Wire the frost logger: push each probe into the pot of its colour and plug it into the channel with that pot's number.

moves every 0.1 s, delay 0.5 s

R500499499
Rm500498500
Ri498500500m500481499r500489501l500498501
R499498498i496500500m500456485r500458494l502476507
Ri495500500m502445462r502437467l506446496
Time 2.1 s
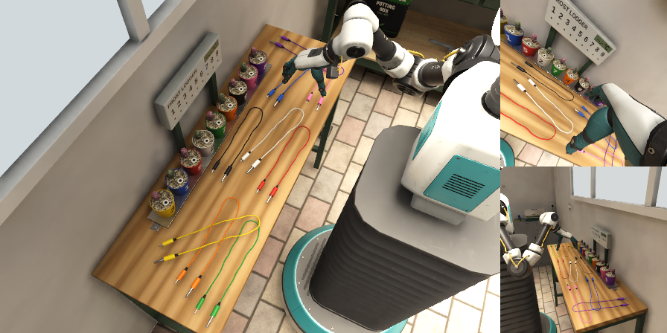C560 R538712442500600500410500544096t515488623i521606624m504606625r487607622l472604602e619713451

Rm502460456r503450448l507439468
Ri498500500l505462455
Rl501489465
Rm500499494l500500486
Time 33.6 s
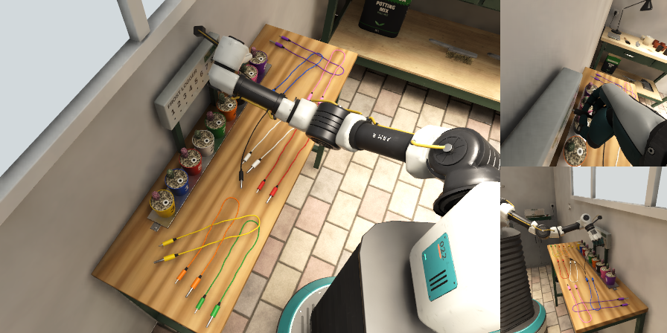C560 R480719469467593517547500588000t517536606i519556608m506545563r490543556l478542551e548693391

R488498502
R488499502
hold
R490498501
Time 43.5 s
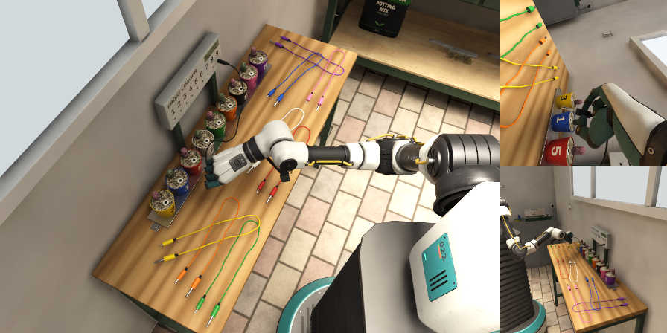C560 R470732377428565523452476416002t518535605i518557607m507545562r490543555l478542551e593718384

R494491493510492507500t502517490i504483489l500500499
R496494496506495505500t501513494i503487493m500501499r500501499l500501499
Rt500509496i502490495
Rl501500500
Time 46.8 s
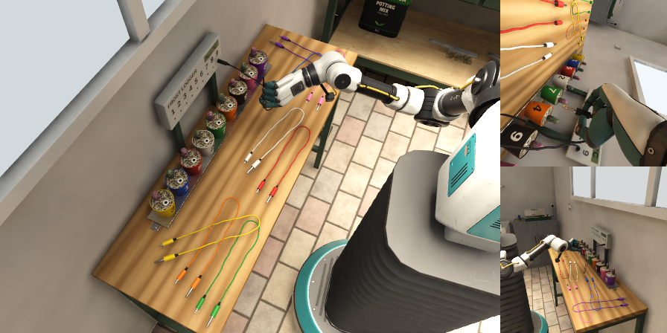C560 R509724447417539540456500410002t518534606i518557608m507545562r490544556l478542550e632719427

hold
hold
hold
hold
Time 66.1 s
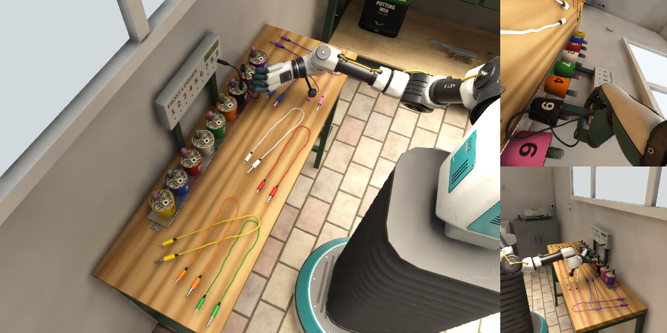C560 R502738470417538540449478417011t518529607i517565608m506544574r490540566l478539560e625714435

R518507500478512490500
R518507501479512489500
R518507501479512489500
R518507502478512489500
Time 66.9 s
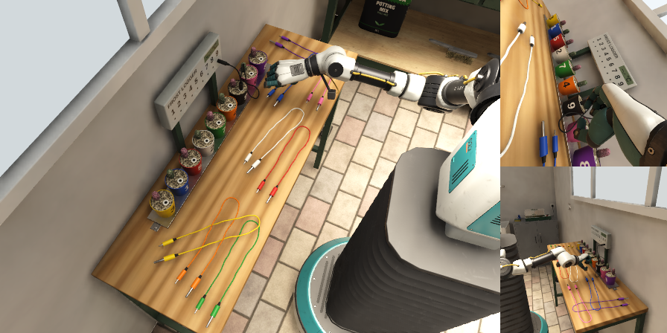C560 R519746471450583524416460465011t518529607i517565608m506544574r490540566l478539560e635714435

R519509503479512489500
R519509503479512489500
R518509502478511489500
R517508502480510490500
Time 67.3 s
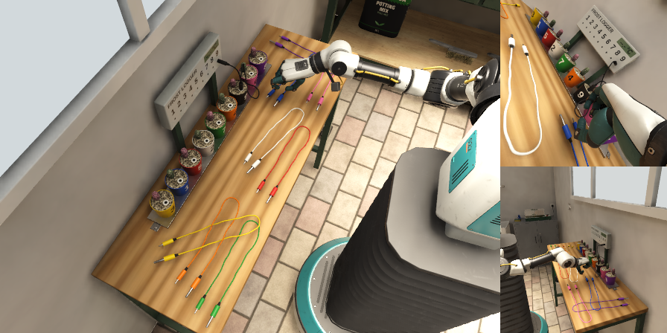C560 R527750471465593505407465489011t518529607i517565608m506544574r490540566l478539560e638710439

R515507502483510491500
R512505501487507493500
R508503500491505495500
R504501500495503498500
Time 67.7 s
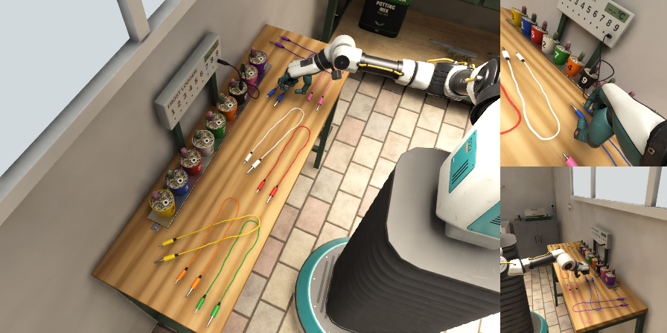C560 R535755472479596480403482514011t518529607i517565608m506544574r490540566l478539560e640706442

hold
hold
hold
hold
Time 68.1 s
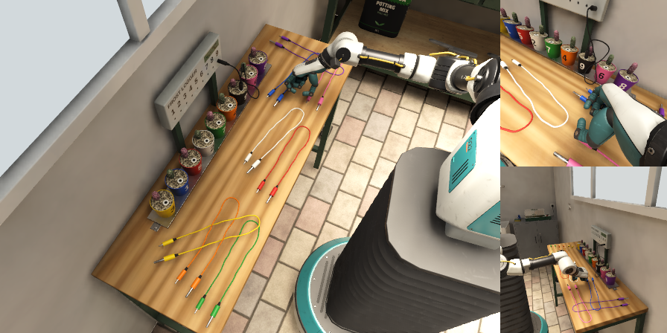C560 R542758472486591460404498529011t518529607i517565608m506544574r490540566l478539560e640704444

hold
R499499499
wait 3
B501503500
B504511500
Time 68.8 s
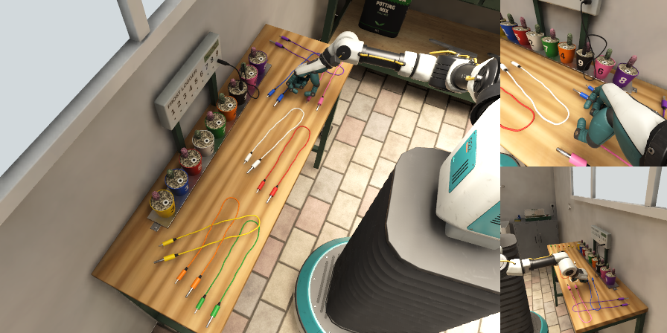C560 R542759472486590458405500530011t518529607i517565608m506544574r490540566l478539560e640704444

B509523501
B513535501
B516545501
B519552502
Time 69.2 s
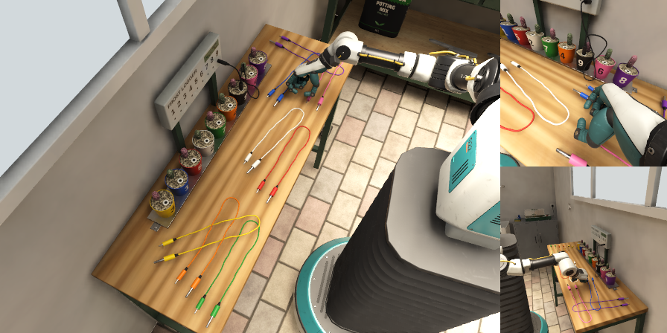C560 R542759472486590458405500530011t518529607i517565608m506544574r490540566l478539560e640704444

B521556502
B522558502
B522558502
B520554502
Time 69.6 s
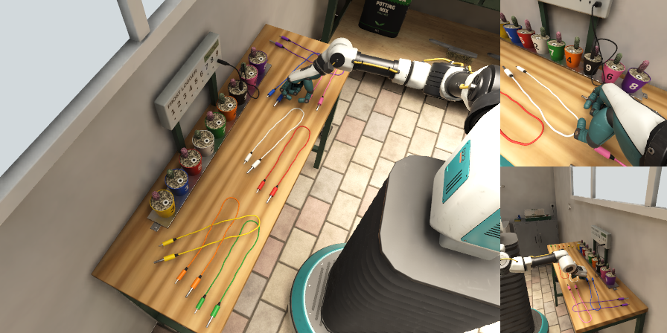C560 R532759460486590458405500530011t518529607i517565608m506544574r490540566l478539560e630705432

B518548502
B515540501
B511530501
R502499501500500500500 B506518501
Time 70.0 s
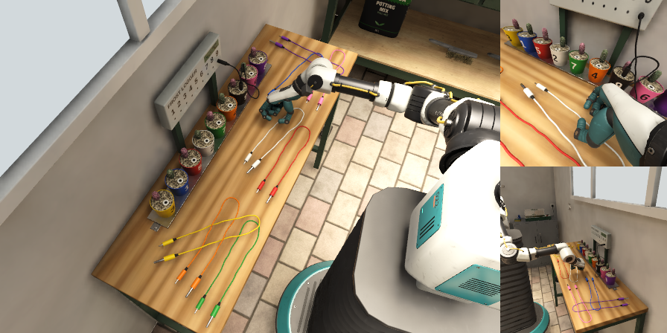C560 R515759438487590458404500529011t518529607i517565608m506544574r490540566l478539560e613704411

B502507500
hold
hold
hold
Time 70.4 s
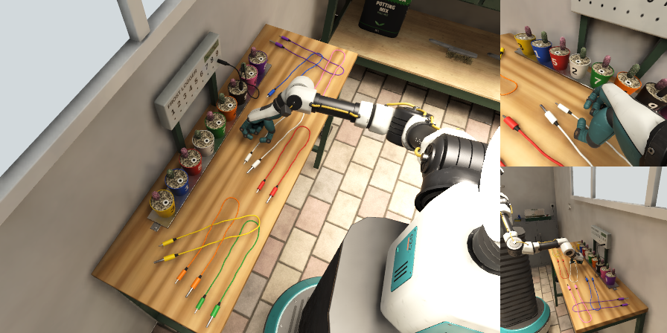C560 R502759422487590458404500529011t518529607i517565608m506544574r490540566l478539560e600704396

hold
hold
hold
hold
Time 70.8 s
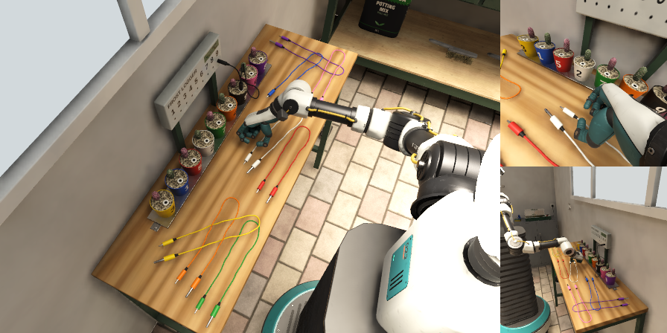C560 R502759422487590458404500529011t518529607i517565608m506544574r490540566l478539560e599704395

hold
hold
R499499498
R496502491
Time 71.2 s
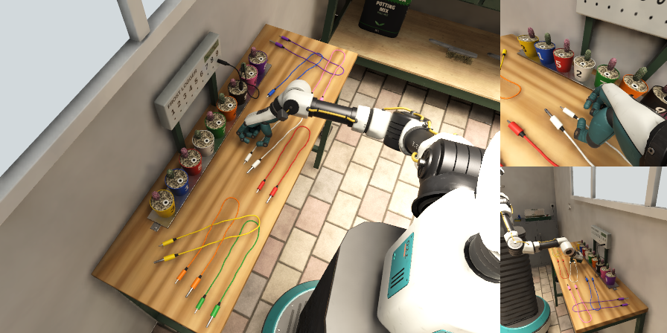C560 R501759421487590458404500529011t518529607i517565608m506544574r490540566l478539560e599704394

R494506485
R494509485
R495511489
R497512493
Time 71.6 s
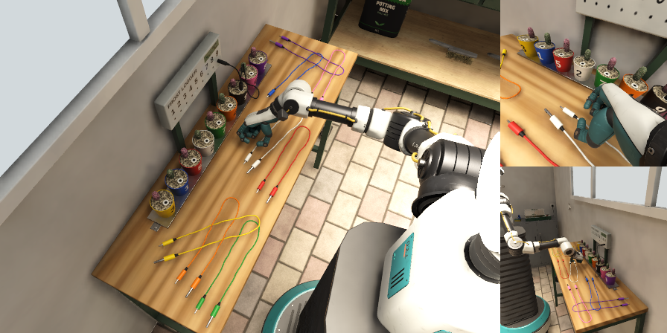C560 R501759421487590458404500529011t518529607i517565608m506544574r490540566l478539560e599705394

R499512496
R499510498
R500508499
R500504499
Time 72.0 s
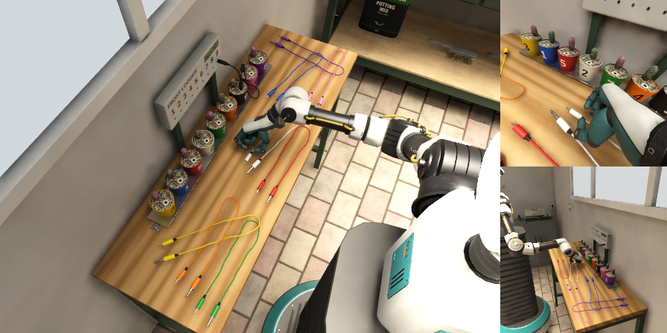C560 R499764415487590458404500529011t518529607i517565608m506544574r490540566l478539560e597709390

hold
Rt499500500
hold
Rt499504500i500495500
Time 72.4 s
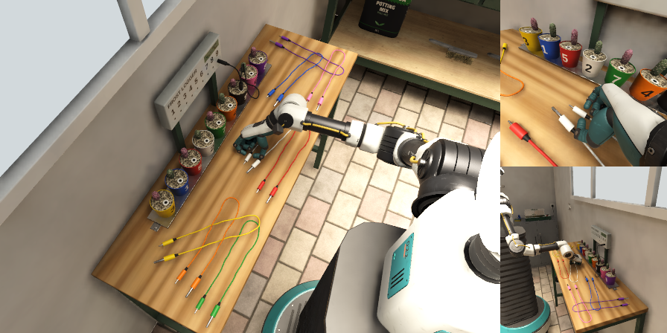C560 R498768415487590458404500529011t518529607i517565608m506544574r490540566l478539560e596712388

Rt499505500
Ri501495500
Ri501495500
Ri501495500
Rt499503500i500495500
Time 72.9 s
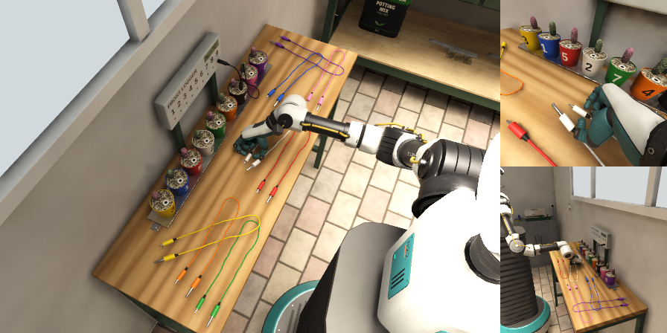C560 R498768415487590458404500529011t518529606i517565608m506544574r490540566l478539560e595712388

Rt499500500i500499500
Rt500508496i501492496m500500498r500500499l500500499
R500501499t501516491i503485490m500500497r500500497l501500497
Rt502521487i504481486m500500497
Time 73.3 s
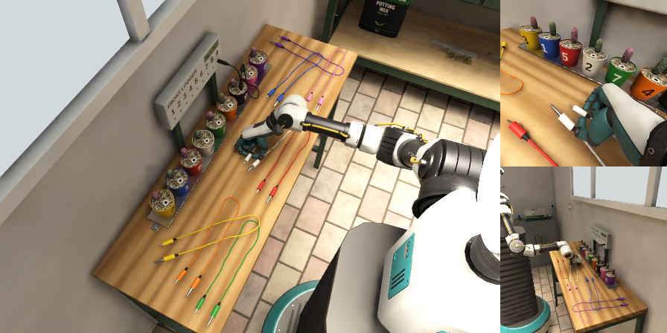C560 R499768415487590458404500529004t518532606i519559608m506544574r490540566l478539560e595712388

Rt503520489i504481487m500500497r500500497l501501497
Rm500500497r500500497l501501498
Rm500500497l500500498
Rt503520488m500500497r500500497l500500498
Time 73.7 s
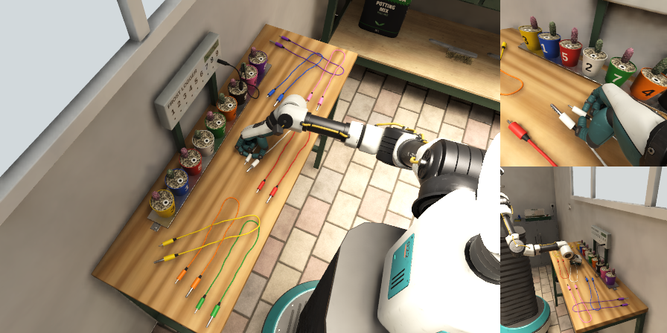C560 R498768415487590458404500529001t518534606i519556607m506544573r490540565l478539559e595712388

hold
Ri504480486m500500497r500501497l500501498
hold
Rm500500497r500501498l500501498
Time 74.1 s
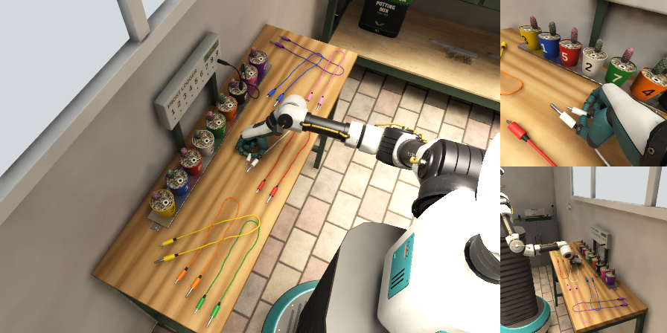C560 R498768415487590458404500529000t517535605i519556607m506544569r490540561l479540555e595712388

hold
R500493499
R500484499m500501499r500501499l500501499
R500477499501501500500t503518490i504482488
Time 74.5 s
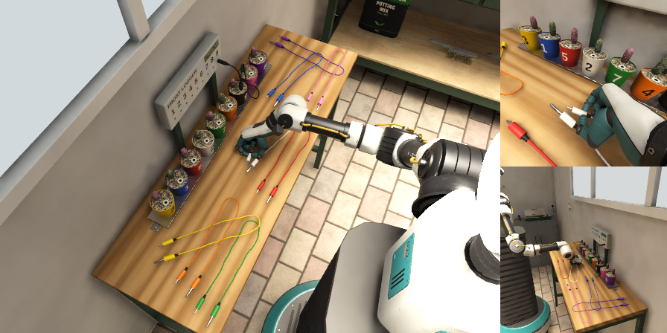C560 R498768415487590458404500529000t517536605i519556608m506544566r490540558l478540553e595712388

R501474497500503500500t502514493i503486492m500501498r500501499l500501499
R502472495500509500500t502510495i502490494r500501499
R503471493500515499500
R503469490500520499500i503489493r499501500
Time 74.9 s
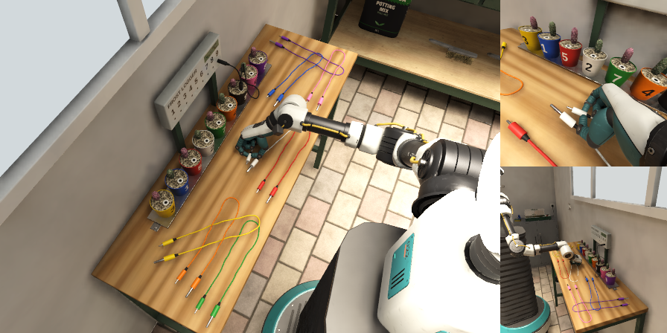C560 R498766415487590458404500529000t517536606i519555608m506544564r490541557l478541551e596711389

R503467489500523499500t502513493i502487491m500500501
R502468488500526500500t502515492i503485490
R500468489500527500500t503517490i504483488
R498469490500527499500t503519489i504481487
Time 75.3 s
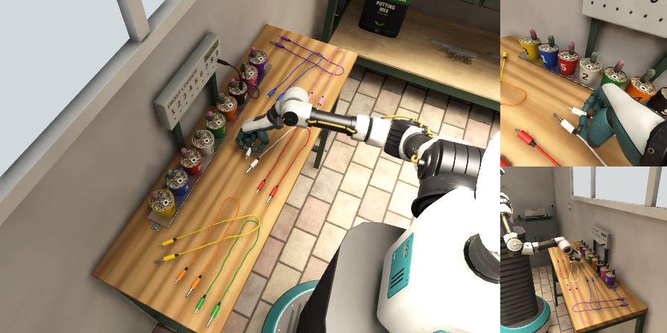C560 R499755414483590460409500541000t517535606i519556608m506545561r490542556l478542550e604706392

R496471491500527499500t503521487i504480485
R493474492500528499500
R491476493501527499500
R488478494501527499500
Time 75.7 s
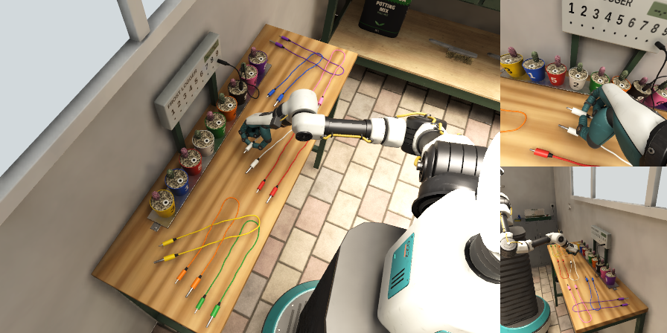C560 R500743410472590468426501567000t517535606i519556608m506545562r489543556l478542550e611706390

R486481495500527499500
R483483496499527499500
R481485496500527498500
R480486497500527498500
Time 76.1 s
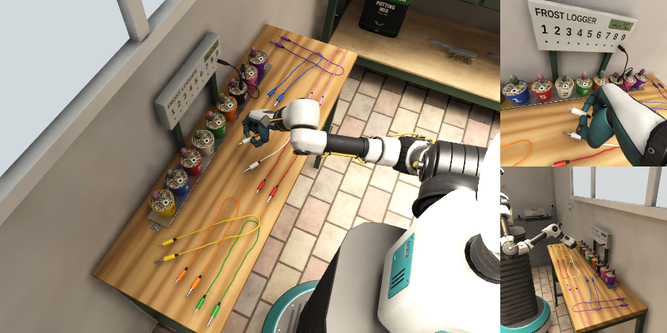C560 R498731408462591481457501591000t517535606i519555608m506545562r489543556l478542550e597721375

R478487498500527498500
R472489501500525498500t503520488i504480486
R465491505500524499500t503516491i504484489r500501499
R461494511501517499500t502512494i502488493m500501499
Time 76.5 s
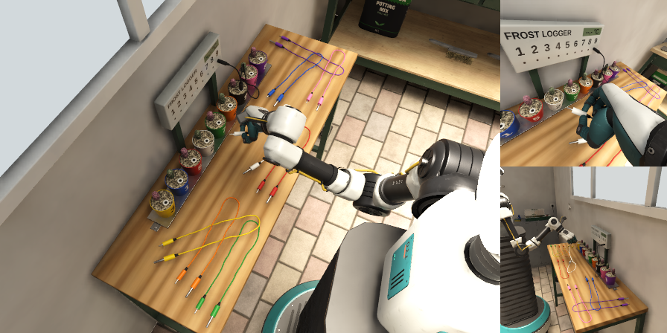C560 R492723407458591497496501600000t517535606i519555608m506545562r489543556l478542550e570727354

R459498516501508500500
R465501516t503514492i503486491
R474501512t503517490i501484489m500499501
R486500506t503519488i502482487
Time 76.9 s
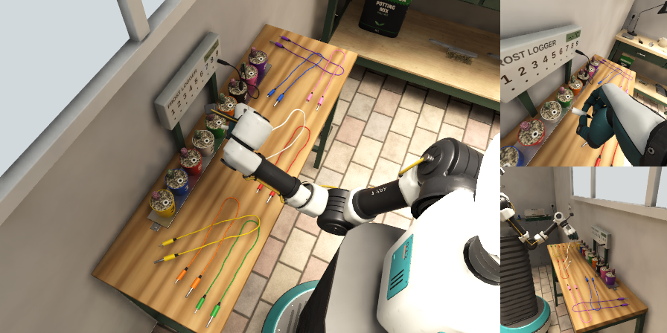C560 R482719408462592513533501594000t517535606i519555609m506545562r489543556l478542550e547719346

hold
Rt503514492i503486491m500500499
Rt503510495i502490494
hold
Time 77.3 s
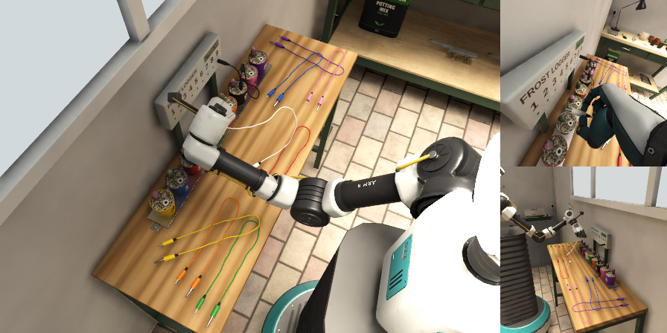C560 R466719415465592518544500590000t517535606i519555609m506546562r490544555l478542550e535709350

Rm500500501
hold
hold
hold
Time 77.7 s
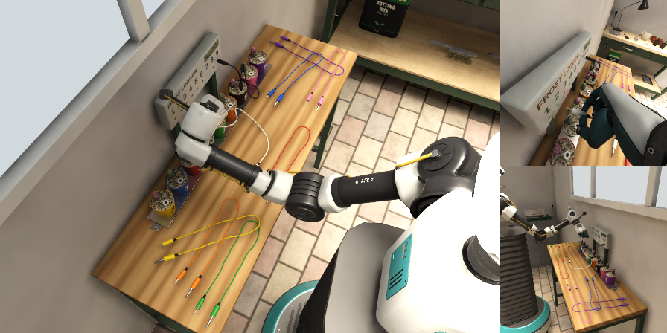C560 R464719416464592518544500590000t517535606i520555609m506545562r490544555l478542550e535709351

Rt504511494i495491494
hold
hold
hold
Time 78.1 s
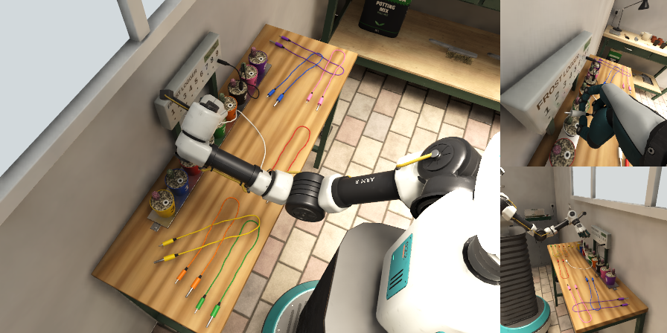C560 R464719416464592518544500590000t516535607i526554608m506545562r490544555l478542550e535709351

hold
R500498499499502498500
R500499499499503496500
R497499500498504496500t505511494
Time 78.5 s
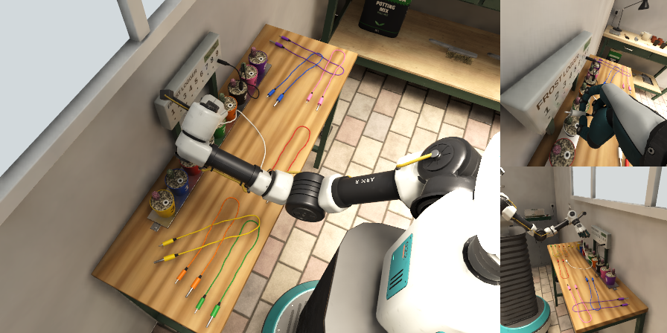C560 R464719416464592518544500590000t517535607i524554608m506545563r490544555l478542550e535709351

R496500502498503497500t505510494
R494498503499502498500i497491494
R495498502
R497497500
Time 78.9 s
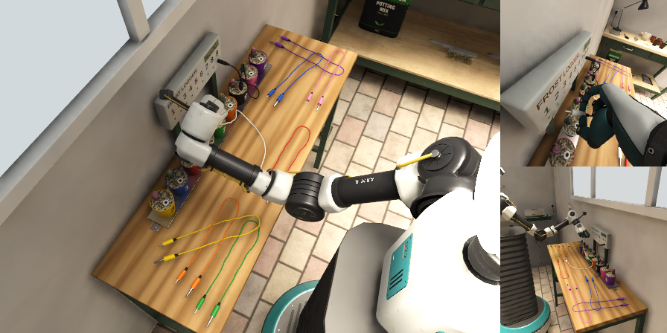C560 R464719416466592517545500589000t517535607i524554608m506545563r490544555l478542550e533707351

Rt503510495
hold
hold
hold
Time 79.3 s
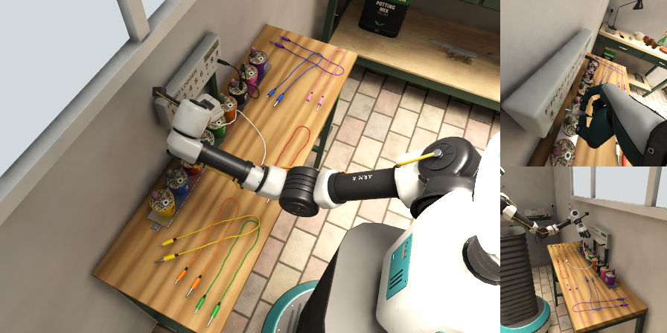C560 R461720418471594517549500587000t518535607i525554608m506545563r490544555l478542550e530703352

hold
R501502501501501500500
R502505504503503501500
R503506504503503501500
